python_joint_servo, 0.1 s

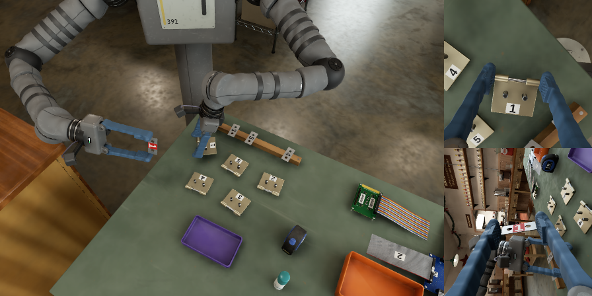R joints 48 54 -55 101 -48 46 -15, 561 -99 204, 23 97 -10, 25 -16 -96, 54. L joints 66 33 -77 116 -135 96 -36, 438 22 44, 3 -31 -95, -100 -7 0, 69. Camera 1015 89 826, -58 1 -81, 3 100 0
right.servo_j([0.837, 0.949, -0.952, 1.759, -0.846, 0.805, -0.268])
right.gripper.move(0.054)
left.servo_j([1.160, 0.581, -1.341, 2.022, -2.356, 1.680, -0.634])
left.gripper.move(0.069)

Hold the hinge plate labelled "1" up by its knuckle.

right.servo_j([0.797, 0.957, -0.919, 1.800, -0.860, 0.732, -0.340])
right.gripper.move(0.048)
left.servo_j([1.190, 0.554, -1.309, 1.993, -2.376, 1.765, -0.544])
left.gripper.move(0.054)
